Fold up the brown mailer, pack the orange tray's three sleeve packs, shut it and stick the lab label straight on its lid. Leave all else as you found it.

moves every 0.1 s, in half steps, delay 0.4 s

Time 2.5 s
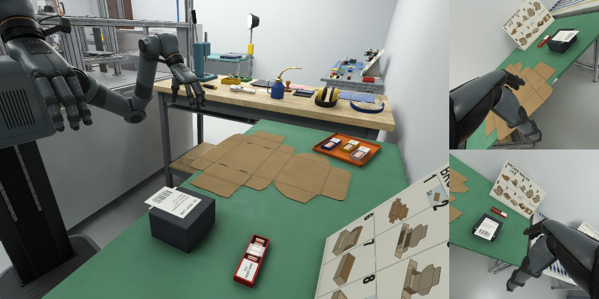C526 R424539365500600500576500436096t517487622i529606624m506607625r482607621e338509324 L465561472500600500423500564096t517513622i529394623m506393625r482393621e401585514

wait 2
R501502504506502497500
R503508510514502496500
R504512514521504493500
R505514519529508490500e490516485
R504516526537512488500e485516484
R505516532547514489500e485528480
R505514536557518487500e480538475
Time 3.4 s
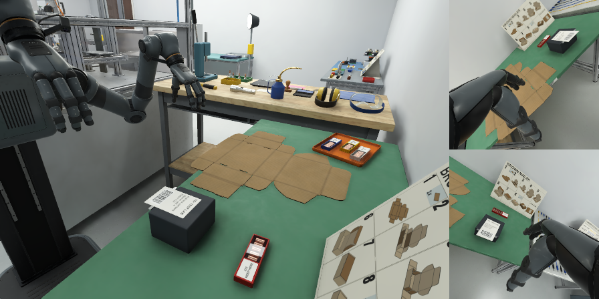C526 R424539366502600505576502435096t517487622i529606624m506607625r482607621e338510323 L465561472500600500423500564096t517513622i529394623m506393625r482393621e401585514

R504508540565522488500e476540473
R500500540575528490500e472542474
R498492539582532493500e467546473
R497482533591538498500e464550473
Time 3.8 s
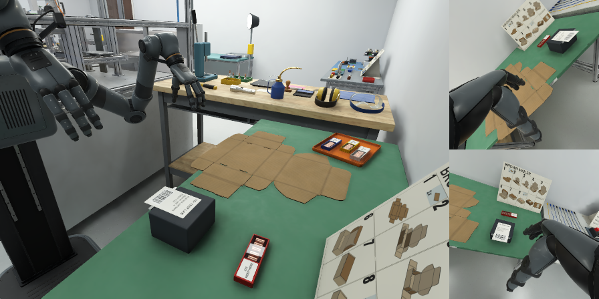C526 R426543373512594532571515431096t517487622i529606623m506607625r482607621e335515319 L465561473500600500423500564096t517513622i529394623m506393625r482393621e401585514

R495472523598540503500e458552474
R494464511605542510500e454554477
R493458497612544515500e448558478
R493456479616546521500e445556482
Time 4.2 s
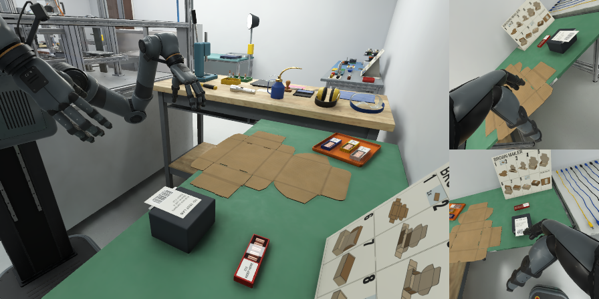C526 R427542383529563572559548435096t517487622i529606623m506607625r482607621e329524314 L465561472500600500423500564096t517513622i529394623m506393625r482393621e402585514

R490456461619546526500e439550485
R490464445624542531500e440550491
R489472431627540533500
R488482419627540535500
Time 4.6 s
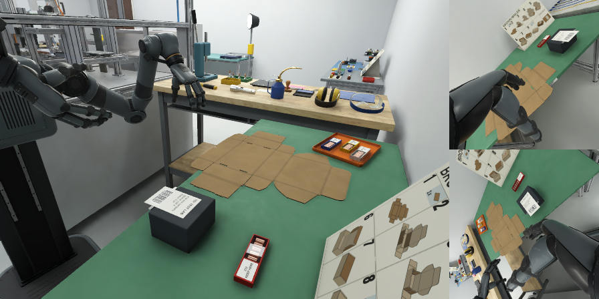C526 R427532386555500584538589475096t517487622i529606623m506607625r482607621e320535309 L465561472500600500423500564096t517513622i529394623m506393625r482393621e401585514

R486498411627536533500
R483510405626534531500
R479526404626534529500
R476536407621534526500e439528509
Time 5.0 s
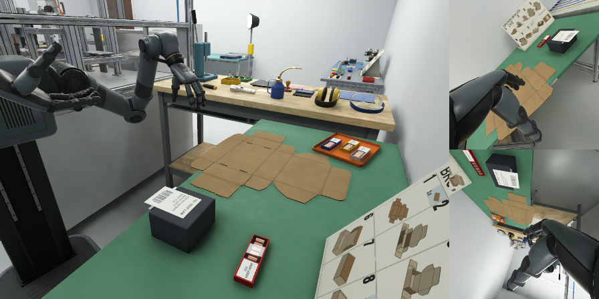C526 R426522373583456536521583552096t517487622i529606623m506607625r482607621e306545306 L465561472500600500423500564096t517513622i529394623m506393625r482393621e401585514

R472546409616532521500e441518511
R469552416610532517500e443514513
R466558422605534512500e450512514
R463562433597534509500e453506513
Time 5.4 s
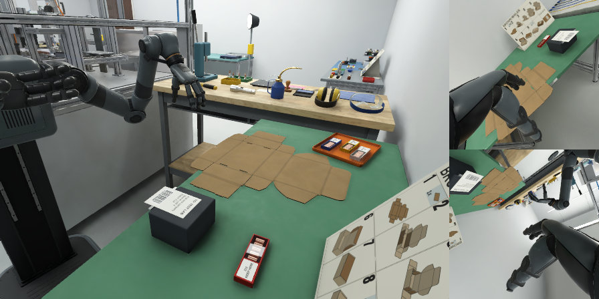C526 R422525350593476473530510595096t517487622i529606623m506607625r482607621e292552307 L465561472500600500423500564096t517513622i529394623m506393625r482393621e401585514

R461560441586534507500e455500513
R460560448578534506500e464500514
R463558455567532504500e467498511
R464552463557530501500e473496510
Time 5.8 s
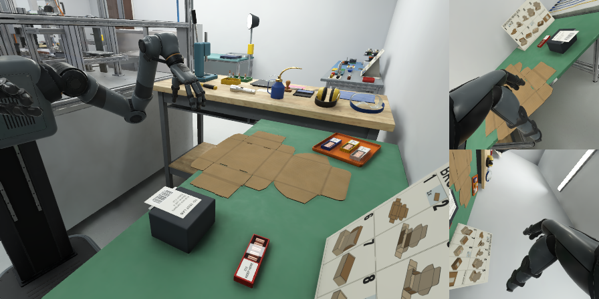C526 R415539330583524450554443562096t517487622i529606623m506607625r482607621e279555310 L465561472500600500423500564096t517513622i529394623m506393625r482393621e402585514

R467546471549528501500e479498509
R472538476539524502500e483496507
R477530483529518502500e484494504
R482522489520514501500e490496503
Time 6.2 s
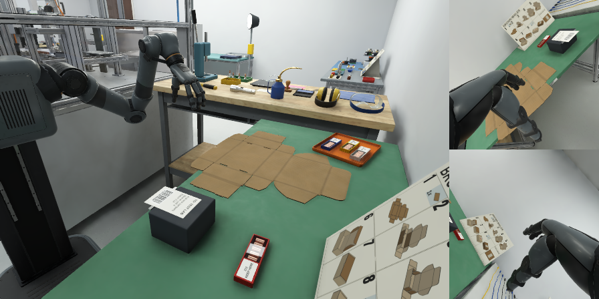C526 R405553319570556455565424506096t517487622i529606623m506607625r482607621e271555313 L465561472500600500423500564096t517513622i529394623m506393625r482393621e401585514

R489512494510508500500e494498503
hold
R500502500500500500500
hold
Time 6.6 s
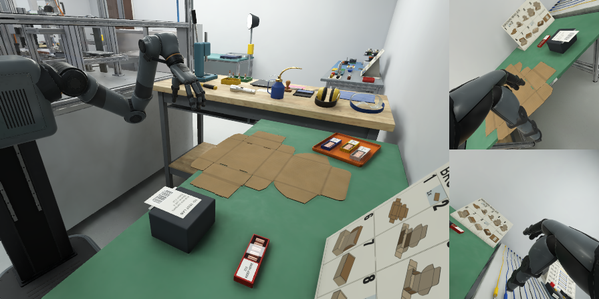C526 R398562313563569463562428470096t517487622i529606623m506607625r482607621e266554315 L465561472500600500423500564096t517513622i529394623m506393625r482393621e401585514

R500500500
hold
Re501522504
R500498500e506558511
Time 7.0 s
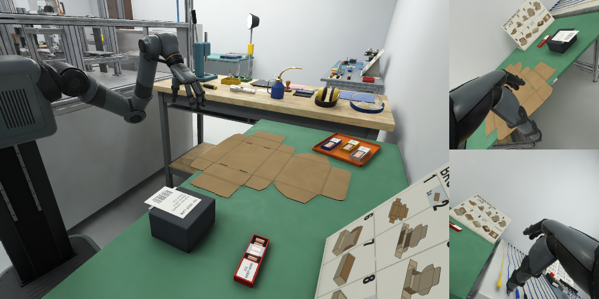C526 R397564313561571464561429465096t517487622i529606623m506607625r482607621e265554315 L465561472500600500423500564096t517513622i529394623m506393625r482393621e401585514

Re509578519
Re514582524
R500498498e517582530
R500498498500502498500e521580533
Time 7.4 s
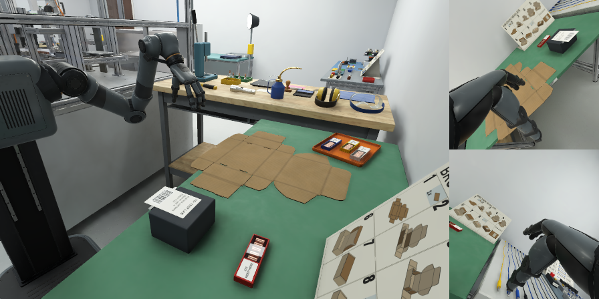C526 R397564313561571465561429465096t517487622i529606623m506607625r482607621e265556315 L465561472500600500423500564096t517513622i529394623m506393625r482393621e401585514

Re524578539
Re529578544
R500498500e532572548
Re536570551
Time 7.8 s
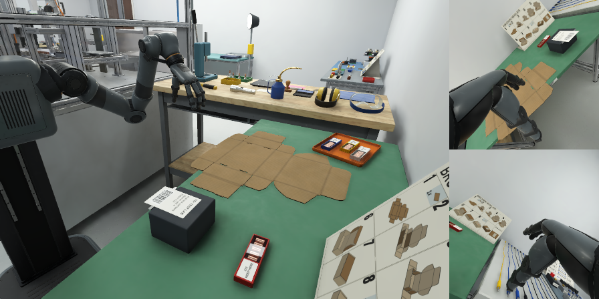C526 R397564313561571465561430465096t517487622i529606623m506607625r482607621e268574321 L465561472500600500423500564096t517513622i529394623m506393625r482393621e402585514

R498498498e541566556
Re536552551
hold
hold
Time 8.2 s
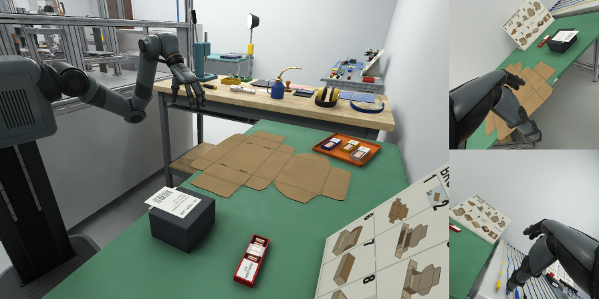C526 R397564313561571465561429464096t517487622i529606623m506607625r482607621e274590330 L465561472500600500423500564096t517513622i529394623m506393625r482393621e401585514

hold
R496502503502492512500 L493502471495506505500e498486514
R495506505506484527500 L486506437492514511500e496470529
R491510507510476537500e496444438 L481510414488520516500e498452537
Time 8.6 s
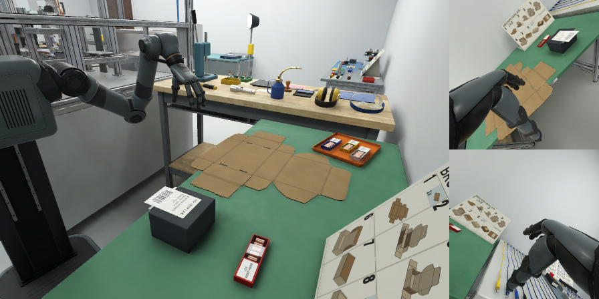C526 R397564313561571465561430464096t517487622i529606623m506607625r482607621e281601339 L465561472500600500423500564096t517513622i529394623m506393625r482393621e401585514

R489512508511472543500 L478514398485524519500e509460521
R489512510511470547500 L478514394483524519500e527480494
R491512509513472547500 L477512392483524519500e537492478
R492514511514470549500 L477514390486526514500
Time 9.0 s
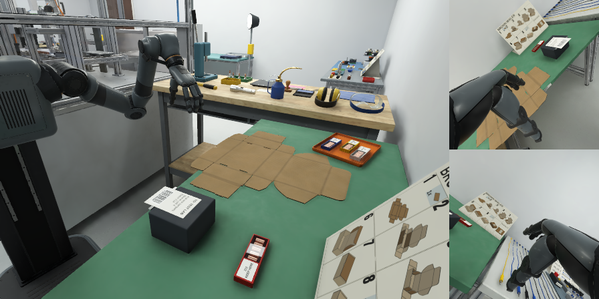C526 R396565314553580472573440468096t517487622i529606623m506607625r482607621e280596333 L463562463495600496428499569096t517513622i529394623m506393625r482393621e401581517

R489514510513470547500e543450461 L477512390489526508500
R489510510512474539500 L475512389494524501500
R493508509509480531500 L473512389497524492500e548488458
R497504505505490517500 L470510387502526484500e553484449
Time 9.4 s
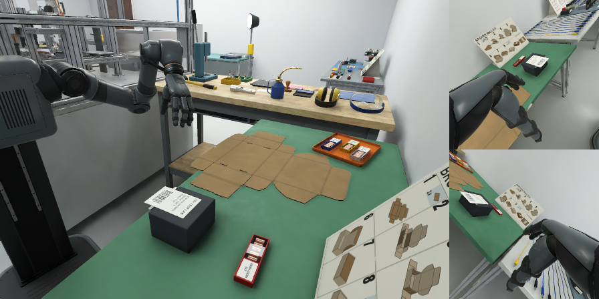C526 R393568316527596490594472482096t517487622i529606623m506607625r482607621e282582320 L457565439479597488442498582096t517513622i529394623m506393625r482393621e407575518

L470510387505524479500e556474445
R500500500500500500500 L471510389507524477500
L469510389507524477500
L475510405505522479500
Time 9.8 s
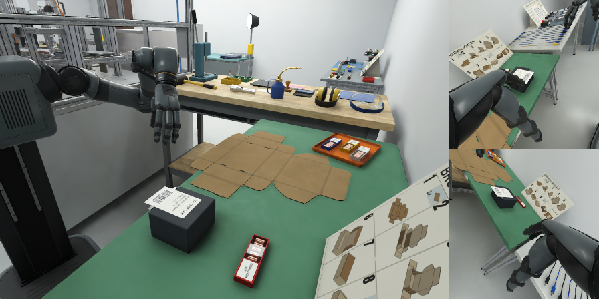C526 R390571319501600500600499499096t517487622i529606623m506607625r482607621e290573314 L452568415479597490460501591096t517513622i529394623m506393625r482393621e417572510

R500500500 L480508424502518484500
L487504457500510490500
L494500485
hold
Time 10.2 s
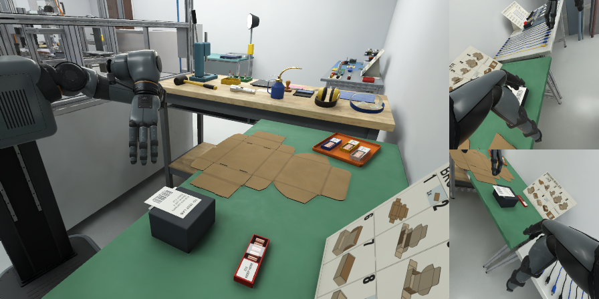C526 R390571319500600500600500499096t517487622i529606623m506607625r482607621e291572313 L446570391494600499477499597096t517513622i529394623m506393625r482393621e430565496

hold
E502500
E517504
E546511
